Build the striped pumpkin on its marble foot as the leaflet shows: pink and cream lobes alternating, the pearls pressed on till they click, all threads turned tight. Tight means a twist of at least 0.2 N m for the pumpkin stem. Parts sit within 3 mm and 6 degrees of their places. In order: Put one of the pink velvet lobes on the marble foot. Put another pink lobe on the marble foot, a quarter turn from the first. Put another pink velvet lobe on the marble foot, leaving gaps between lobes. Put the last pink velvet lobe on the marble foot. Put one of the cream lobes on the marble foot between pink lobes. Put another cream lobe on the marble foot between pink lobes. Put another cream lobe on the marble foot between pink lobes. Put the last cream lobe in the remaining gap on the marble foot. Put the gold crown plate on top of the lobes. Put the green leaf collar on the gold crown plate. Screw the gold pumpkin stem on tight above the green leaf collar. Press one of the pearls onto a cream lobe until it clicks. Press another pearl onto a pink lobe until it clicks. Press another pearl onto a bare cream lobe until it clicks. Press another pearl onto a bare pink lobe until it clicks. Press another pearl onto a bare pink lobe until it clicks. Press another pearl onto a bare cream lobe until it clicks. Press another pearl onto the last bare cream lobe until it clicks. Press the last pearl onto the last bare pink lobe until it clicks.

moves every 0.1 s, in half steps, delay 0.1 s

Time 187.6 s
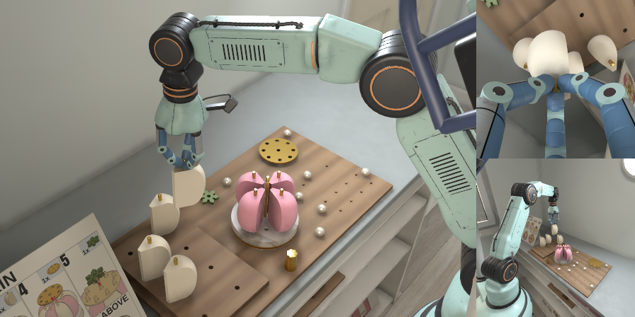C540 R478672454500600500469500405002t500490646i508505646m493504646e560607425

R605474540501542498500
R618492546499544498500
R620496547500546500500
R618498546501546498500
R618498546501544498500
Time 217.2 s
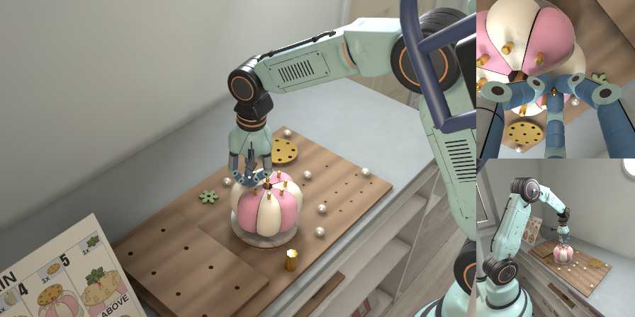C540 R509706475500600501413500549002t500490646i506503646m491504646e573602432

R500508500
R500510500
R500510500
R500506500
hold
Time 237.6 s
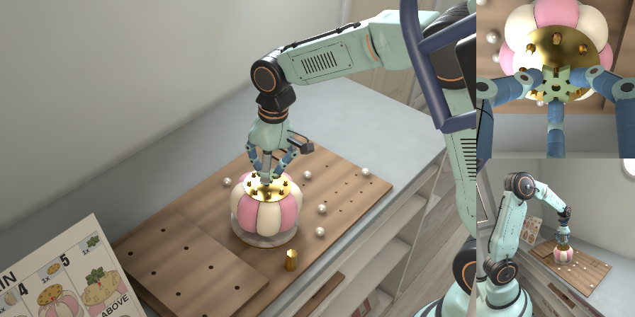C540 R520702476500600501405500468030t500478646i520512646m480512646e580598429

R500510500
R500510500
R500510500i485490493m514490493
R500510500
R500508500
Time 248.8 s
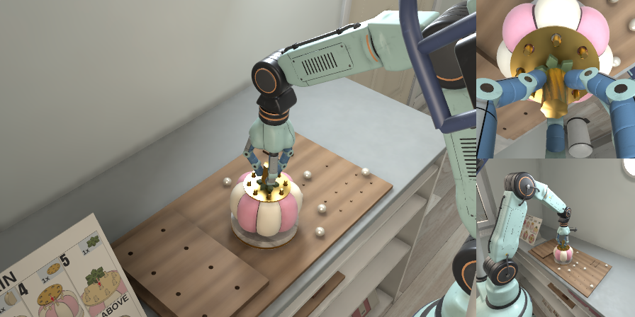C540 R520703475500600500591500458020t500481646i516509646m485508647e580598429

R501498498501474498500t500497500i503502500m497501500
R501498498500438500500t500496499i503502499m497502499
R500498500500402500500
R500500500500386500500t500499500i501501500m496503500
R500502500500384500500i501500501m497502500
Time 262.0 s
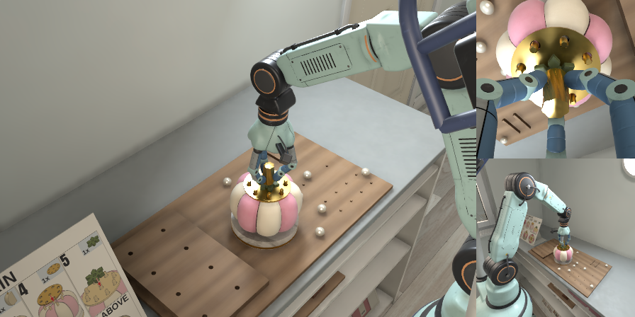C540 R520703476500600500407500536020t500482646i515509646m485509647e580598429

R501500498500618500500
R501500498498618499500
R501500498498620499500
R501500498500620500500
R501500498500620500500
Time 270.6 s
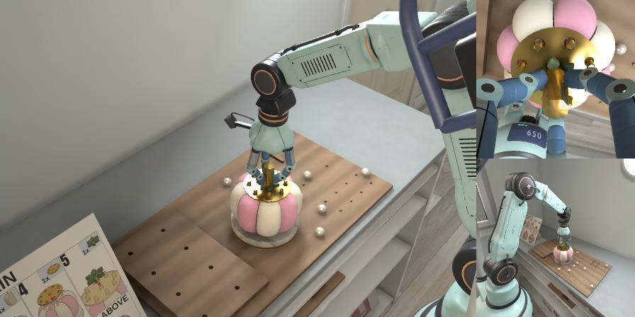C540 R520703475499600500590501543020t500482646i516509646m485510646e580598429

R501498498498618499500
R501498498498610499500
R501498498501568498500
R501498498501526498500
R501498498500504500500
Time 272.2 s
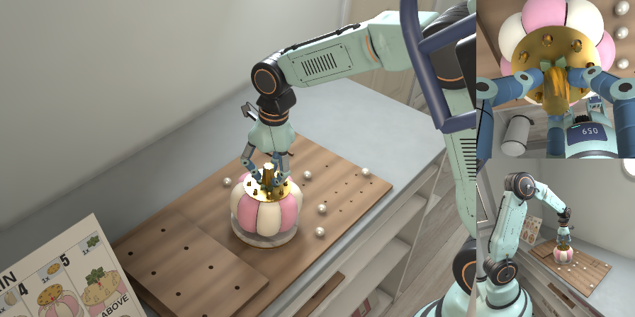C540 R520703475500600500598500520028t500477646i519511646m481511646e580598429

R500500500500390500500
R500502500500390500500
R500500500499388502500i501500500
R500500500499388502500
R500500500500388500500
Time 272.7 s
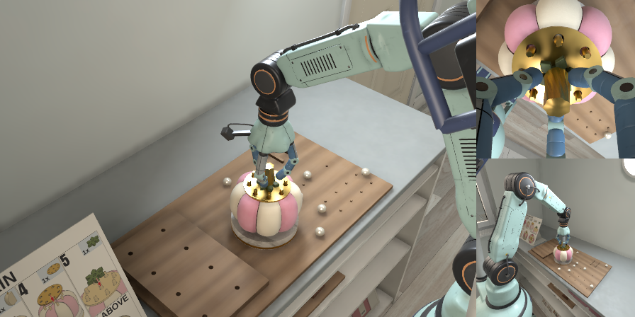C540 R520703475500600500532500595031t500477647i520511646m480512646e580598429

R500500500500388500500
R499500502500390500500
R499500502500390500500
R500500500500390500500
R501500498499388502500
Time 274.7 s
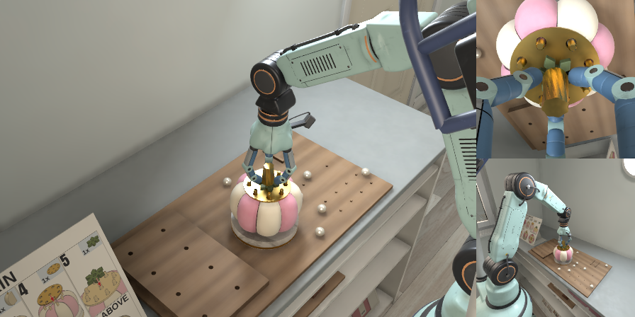C540 R520703475500600500495500400031t500477647i520511646m480512646e580598429

Rt500505500i496498500m503498500
hold
R499500498t500505500m503498500
Rt500500499i496498500m504498500
Rt500500499i496498500m504498500
Rt500502499i500501500m500499500
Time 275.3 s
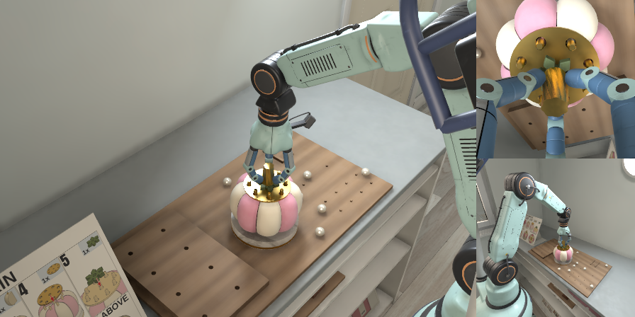C540 R520703475500600500495500400024t500479647i517509647m483510647e580598429

Rt500510497i492496496m508495496
Rt500517493i483491490m517490490
Rt500522489i477487485m523487485
Rt500520490
R500500500500508500500
R500500500500544500500i479486486
R501498498500582500500m520486486
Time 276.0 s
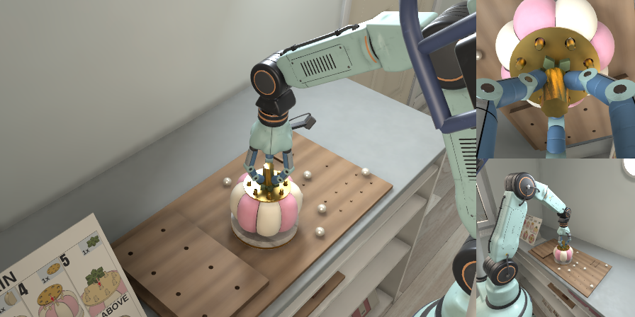C540 R520703475500600500489500401020t500482646i515509646m485510646e580598429

R501498498498600499500t500517491i481487488m518487488
R500500500498602499500t500519490i479486486m520486486
R500500500500604500500
R501500498500604500500
R502500499498604499500i480486486
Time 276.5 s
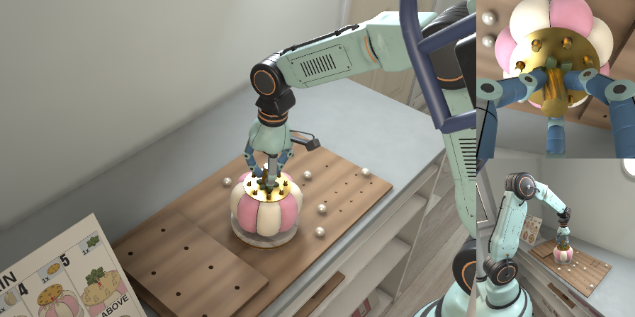C540 R519703475500600500413500450020t500482646i514509646m485509646e580598429

R502500499498604499500
R501500498500604500500
R501498498500604500500
R501498498498604499500
R501500498498602499500
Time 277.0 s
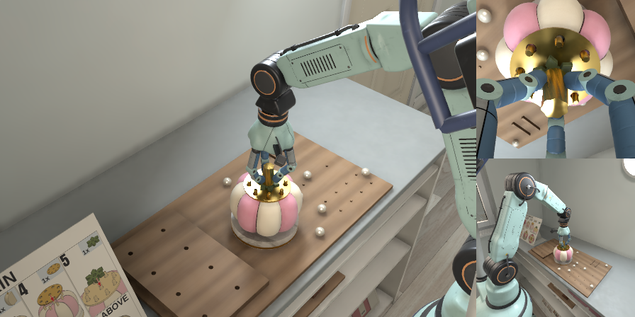C540 R519703475500600500410500544020t500482646i514509646m485510646e580598429

R501500496500604500500
R501500496500600500500
R501500496500576500500
R501498498500550500500
R499498498498538499500i479485486m519484487
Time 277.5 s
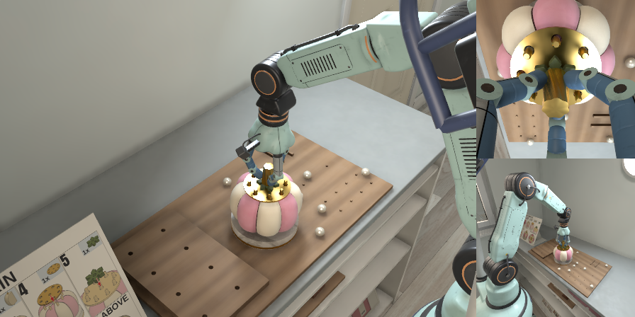C540 R520704476500600500472500596020t500482646i516508646m486511645e580598429

R499500498498536499500
R499500498500536500500
R499498496500534500500i477487486m518483487
R499498498500526500500
R497498497500518500500
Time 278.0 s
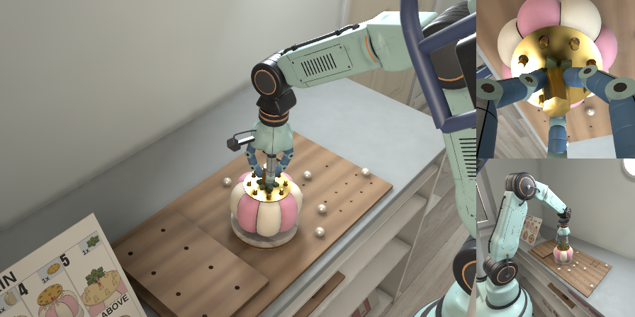C540 R520704475500600500504500600020t500482646i518507646m487510645e580598429

R497498497500514500500i475489485m516483487
R500500500500496500500
hold
hold
hold
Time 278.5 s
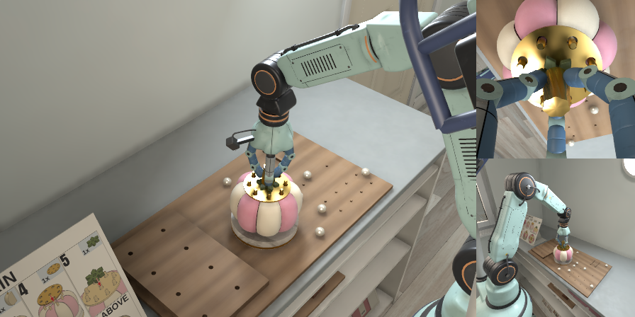C540 R520704476500600500507500600019t500482646i517507646m486509645e580598429

hold
R499500498500518500500
R499500498500532500500i475489485
R500500500500524500500
Rt501518491i474490484m515482488
hold
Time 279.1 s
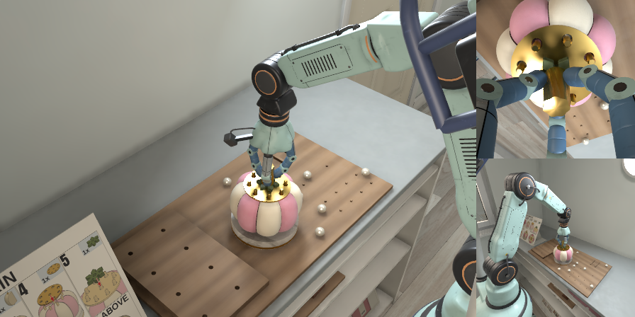C540 R520704475500600500522500598019t500482646i518507646m487509645e580598429

hold
R498500499500510500500
R498500499501516498500t501518491i473491484
hold
R500500500500504500500
hold
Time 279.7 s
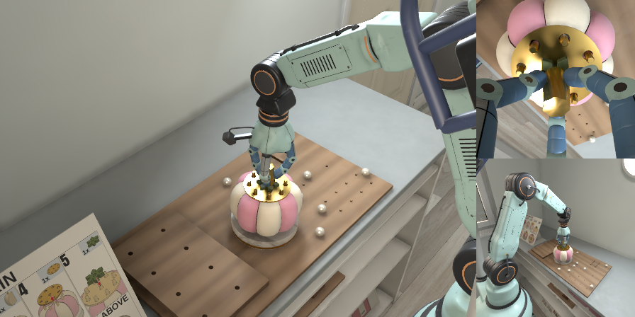C540 R520704475501600500528500596019t500482646i517507646m487509645e580598429

hold
R500498500t501510496i485495493m508492495
Rt500499500i499500500m501500500
R498496499t500498500i502501500m498501500
R498492499t500496500i503502500m496502500
R500480500500502500500t500494500i505504500m493502500
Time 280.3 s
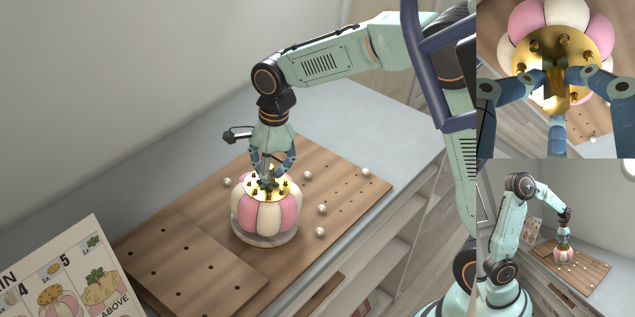C540 R520703475500600500528500596024t500480647i520508647m485511646e580598429

R500462500t500494500i504505500m493503500
R501440498500496500500m494502501
R507432498500486500500
R540460491500462500500i500501500
R575498484500440500500
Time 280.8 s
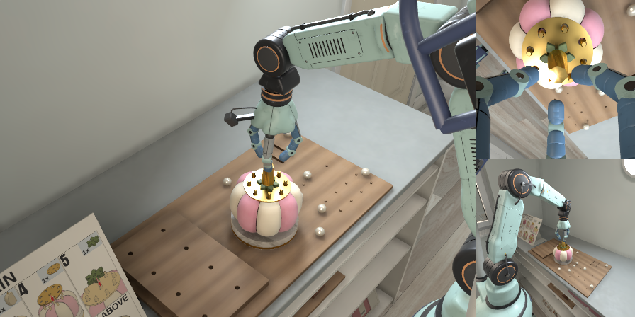C540 R521690475500600500521500598037t500473647i524513646m477514646e584595426

R587522481500426500500
R578536481500422500500
R567544484501422498500
R562550489501420498500
R553562488501420498500
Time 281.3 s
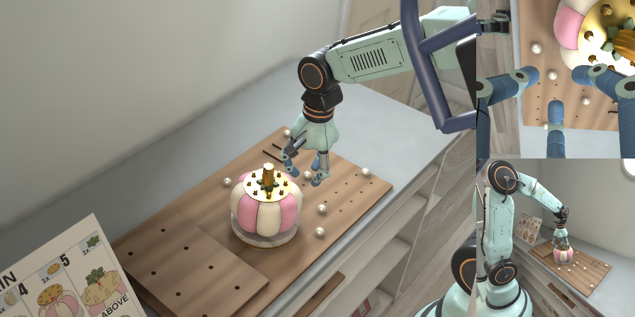C540 R544700470500600500446500584038t500473647i523513646m477514646e596591418

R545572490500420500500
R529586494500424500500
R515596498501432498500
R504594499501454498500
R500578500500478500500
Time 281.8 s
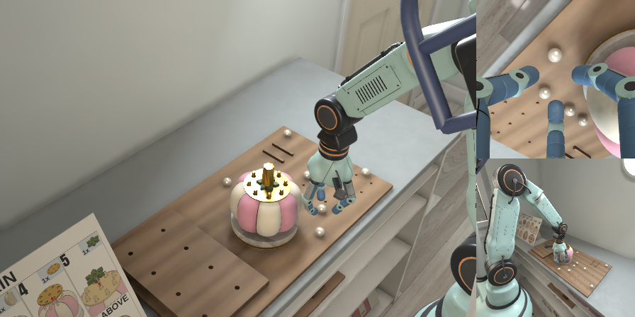C540 R551721469500600500408500538038t500473647i523513646m477514646e591593424

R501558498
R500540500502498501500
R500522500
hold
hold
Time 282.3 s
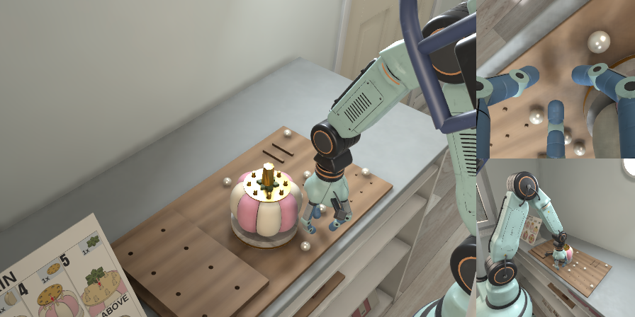C540 R551733469500600500405500532038t500473647i523513646m477514646e583598432

hold
R499480498500502500500
R494464492499506502500
R476474468502522507500
R456494444505538510500
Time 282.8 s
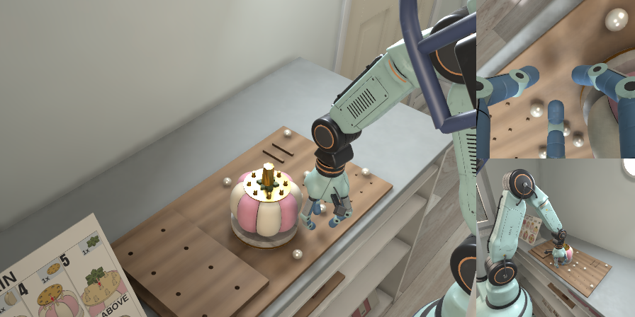C540 R548728466498600501408498540038t500473647i523513646m477514646e586595428

R449506438505542512500
R455512446503536511500
R473520465502524507500
R489524487501510504500
R497518497
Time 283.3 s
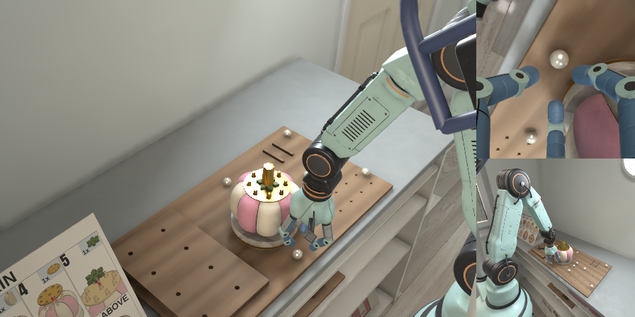C540 R539731454492599506422490562038t500473647i523513646m477514646e584595424

hold
hold
hold
R493502490
R487504482
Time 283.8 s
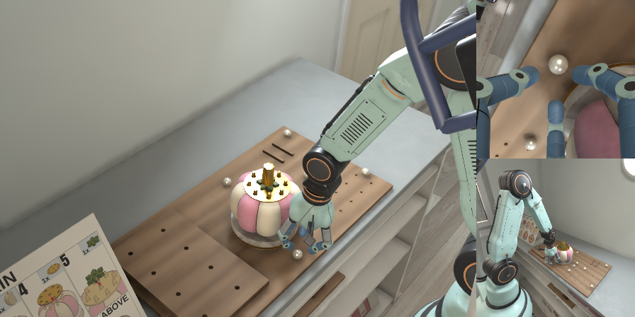C540 R539733454491599506423489562038t500473647i523513646m477514646e582596425

R490502485
R495500495
hold
hold
R500510500t500505500i496498500m504498500
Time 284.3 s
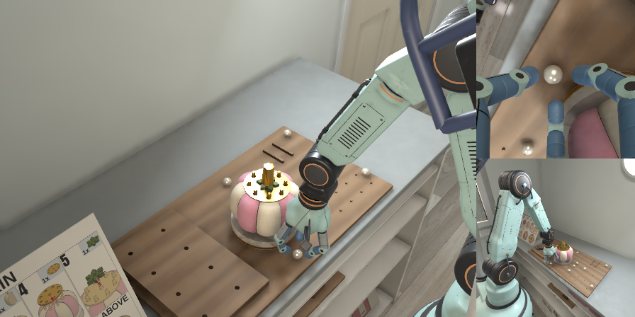C540 R537733451491599506423489562038t500473647i523513646m477514646e581596425

R500520500
R500522500t500505500i496498500m504497500
R500520500t500505500i496498500m504497500
R500514500t500505500i496498500m504497500
R500506500t500505500i496498500m504498500
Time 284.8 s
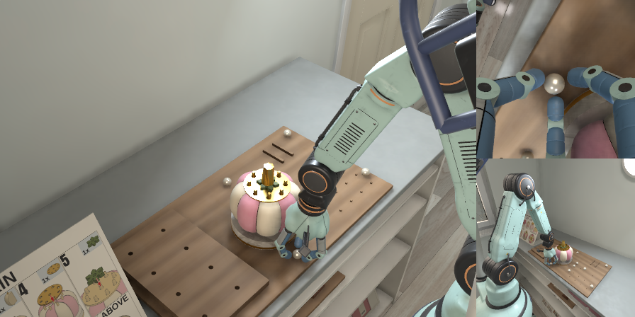C540 R537738451491599506423489562026t500480647i519511647m482510647e578598427

Rt500505500i496498500m504498500
Rt500505500i496498500m504498500
Rt500501500i496498500m500499500
Rt500503498i496498498m503498498
R500498500t500506497i493496496m508495496
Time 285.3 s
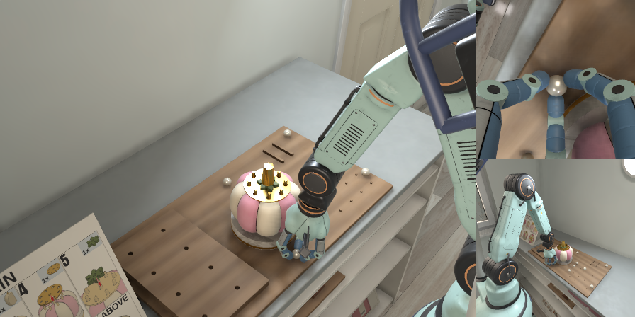C540 R537738451491599506423489562018t500484647i515509647m485509647e577599428

R500494500t500508496i491494494m510494494
R500482500t500506497i493496496m508496496
R500466500
R500448500
R500432500500498500500
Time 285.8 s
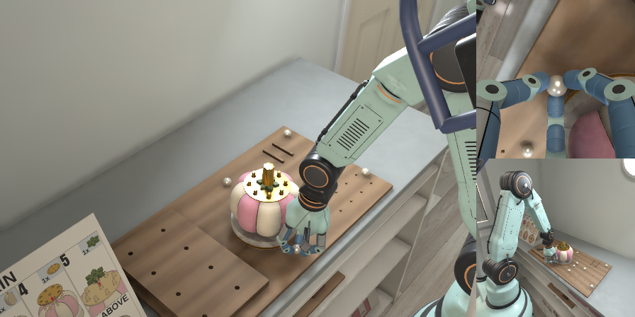C540 R537731451491599506423489562016t500485646i515508646m486508646e583595424

R497416503498490499500i492495496
R495406511499482498500t500507497i491495495m508495496
R490404535501474498500t500508496i489494494m509494495
R483412558500470500500
R479436575498472499500m510494495
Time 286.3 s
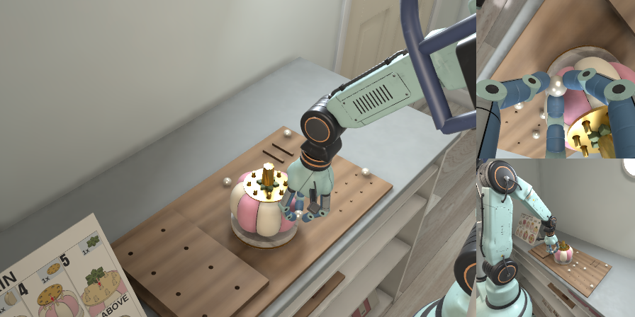C540 R535709456490599505414489550016t500485646i514508646m486508646e596591416

R476456585500474500500i490494495
R477474579500480500500
R482486562500488500500
R490504537502494501500
R496518513
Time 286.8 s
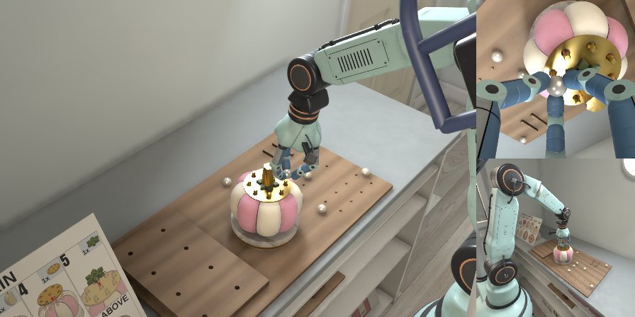C540 R530700475490599502406490533016t500485646i515508646m486508646e591593422

R500516500
hold
hold
hold
R499502502
R501506504
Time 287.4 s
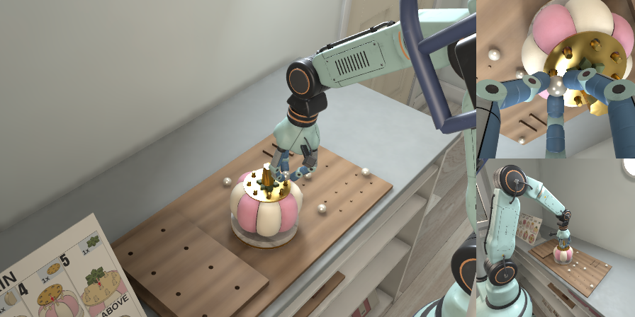C540 R530702476489599503406489533016t500485646i515508646m486508646e590593423

R501510504
R501510502
R502510501
R500512500
R500512500
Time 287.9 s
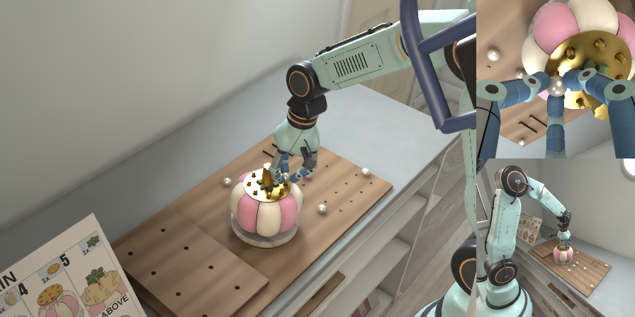C540 R530704476489599503406489533016t500485646i515508646m486508646e589594424

R499508502t500507497i491495495m508496496
Rt500505498i492496496m506497497
Rt500506498
Rt500507497i490495496m507496496
Rt500505498i493497497m506497497
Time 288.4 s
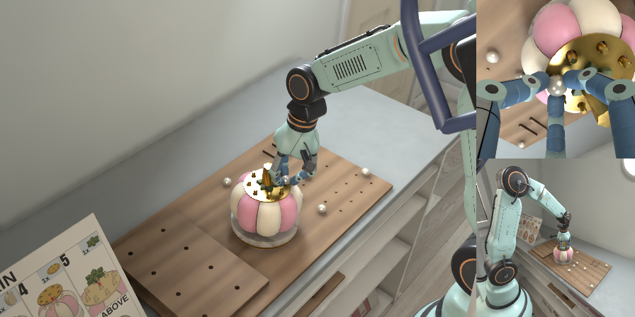C540 R530706476489599502406489533016t500485646i515508646m487508646e588594425

R499500502t500502499i498499499m502499499
R499498502t500499500i501501500m499501500
Rt500497500i503502500m497502500
R500496500501498498500t500496500i503502500m496502500
R498490499499494496500
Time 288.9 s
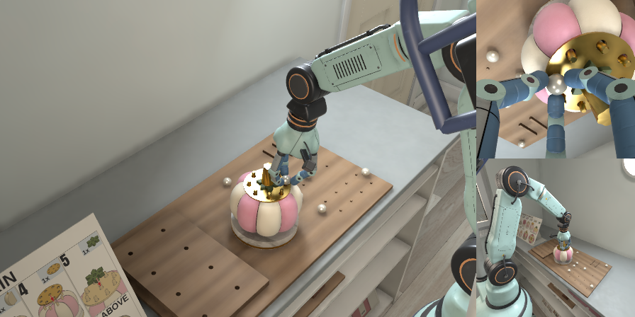C540 R530706476489599503406489533019t500483647i517509646m486509646e588594425

R496488499498490491500t500497500i501501500
R494488498498484487500t500498500
R494490498496482484500t500498500m499501500
R498494501497488489500m499501501
Ri500501501
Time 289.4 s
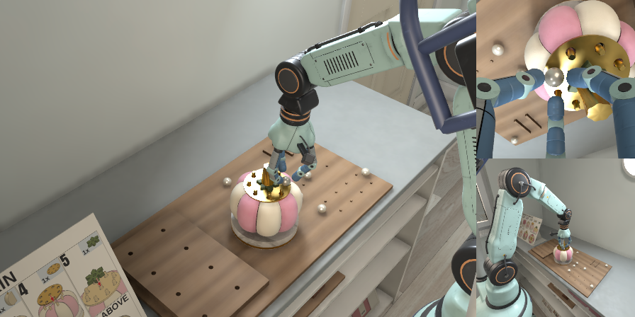C540 R529703476498600500403498522026t500479647i519510646m482511646e586595426

hold
hold
Rt500507500i494496500m506496500
Rt500503499i496497498m504497498
R499502498t500511496i486492493m514491493
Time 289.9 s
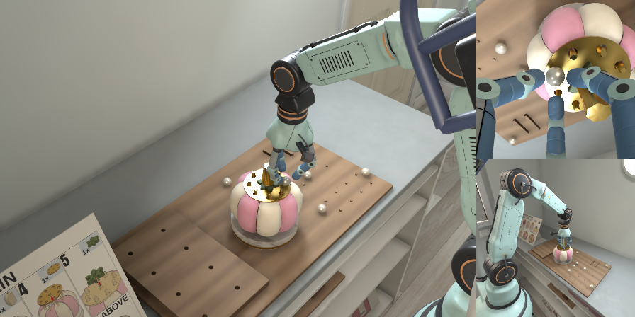C540 R529703476500600500402501521020t500482646i516509647m485509647e585596427

R499504498t500505500i495497500m505497500
R500508500t500502501i499499502m501499502
R500510500t500500502i501501503m499501503
R500510500502500501500t500502499i497499499m503499499
R500510500t500506498i492496496m508496496
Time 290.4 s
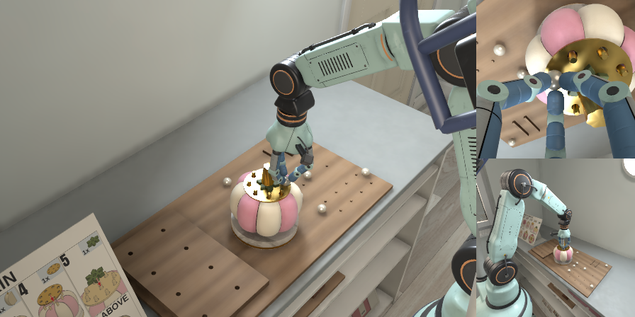C540 R529704476500600500402501521010t500487646i511506646m489506646e585596427

R500512500t500505498i494496497m506496497
R500516500
R500520500t500503499
R500524500m505496497
R500500500
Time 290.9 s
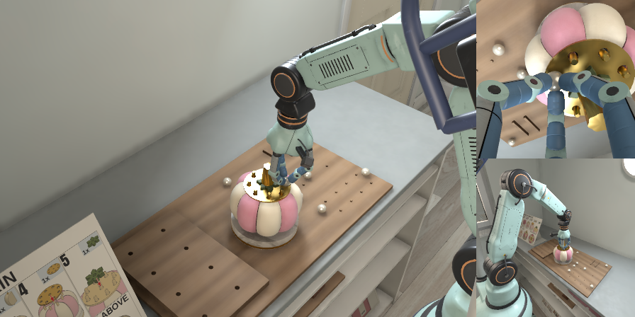C540 R529705476500600501402500520009t500487646i510506646m490506646e584596427

hold
hold
R500504500t500504498i494498497m504498498
hold
hold
R500482500t500502499i496498498m503498499
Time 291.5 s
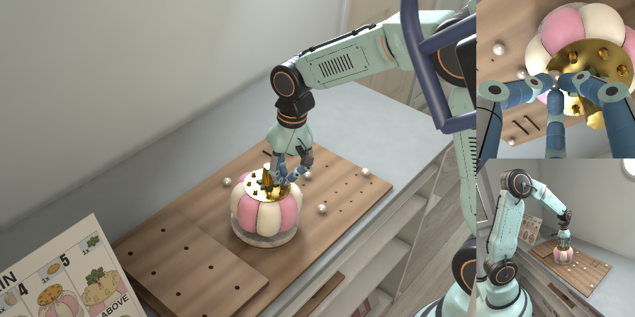C540 R529704476500600501402500520007t500488646i510506646m491506645e585596427

R506462502t500501500i499499500m501500500
R534474514500498500500t500493501i507504501m494503501
R566504529500496500500t500485502i515509502m486508502
R588534542500496500500t500486501i514508501m486508501
R594560543500496500500t500490501
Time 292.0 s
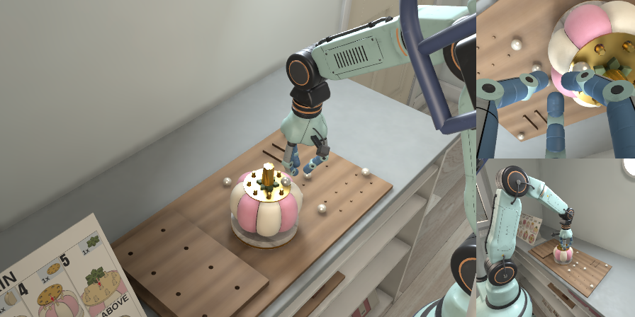C540 R541703482500600500402500518027t500477646i518511646m482510646e590594426

R577586535500496500500t500496500
R555600524501496498500
R530598513502496499500
R509586505
R500566500
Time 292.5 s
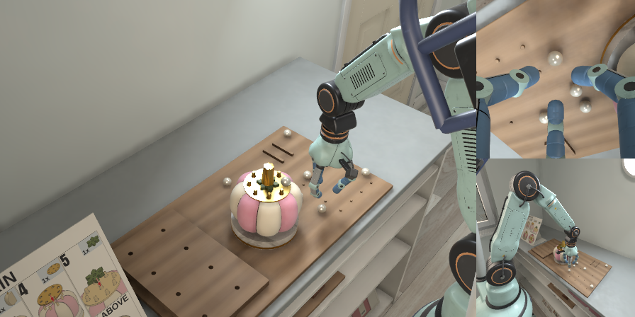C540 R554725488500600500401500515037t500473646i523513646m477513646e587598436

R500546500
R500524500500500500500
hold
hold
hold
R499510496t500505500i496498500m503498500
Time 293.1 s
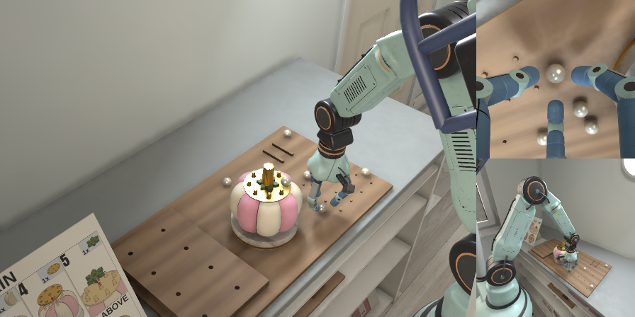C540 R554733488500600500401500515037t500473646i523513646m477513646e582602442

R500520494
R499524498t500505500i496498500
R500522500t500505500i496498500m503498500
R500514500t500505500i496498500m503498500
R500506500t500505500i496498500m503498500
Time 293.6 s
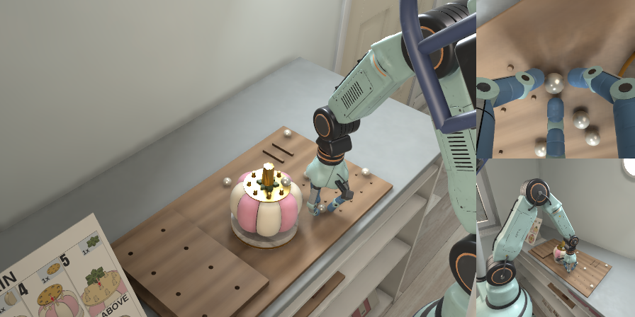C540 R554738487500600500401500515027t500479646i519511646m480511646e581604444

Rt500505500i496497500m503498500
Rt500505500i496497500m503498500
Rt500499500i500499500m503498500
Rt500499500m501500501
R500498500t500504498i495497497m503498498
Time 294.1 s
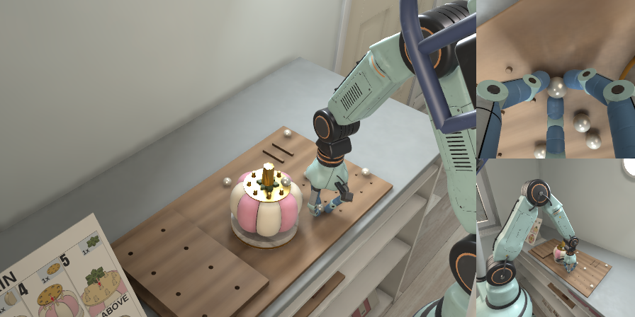C540 R554739487500600500401500515018t500484647i515509647m484509647e580604445

R500494500t500509497i490495496m507496496
R500480500t500507498i492496497m506497497
R500464500t500506497i492495496m506497497
R501446498500498500500t500506497i492494496m507497497
R501432498500494500500
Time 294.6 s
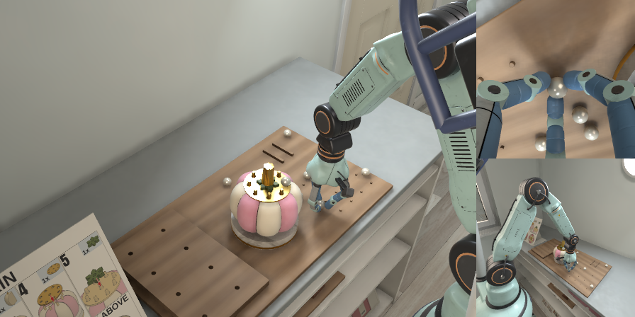C540 R554734487500600500401500515017t500486647i514509647m485509646e582602442

R494412498500484500500
R484400498500472500500t500507497i491494495m508496496
R458404494498462499500i489493494m509495495
R432418491498456499500t500508496i488493494m510495495
R413440490500458500500
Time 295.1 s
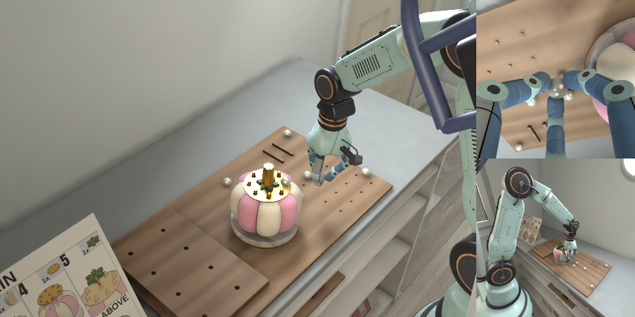C540 R548709486499600501400500491016t500486646i514508647m485508646e589595428

R408460488500462500500
R416474488498472499500
R432486491498480499500
R459504497499488502500
R485518500t500505498i492494496m506497498
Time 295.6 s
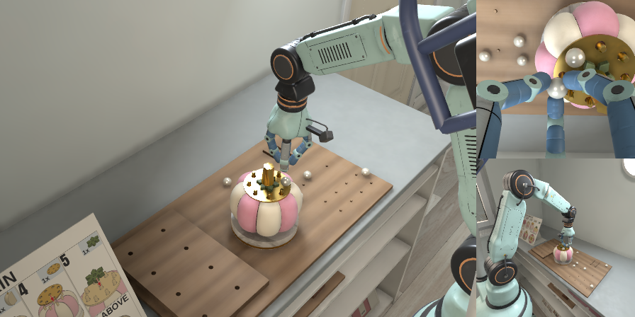C540 R528700483501600500406501465016t500486646i514509647m485508646e583597430

R498516499
hold
Rt500506497m507497497
hold
hold
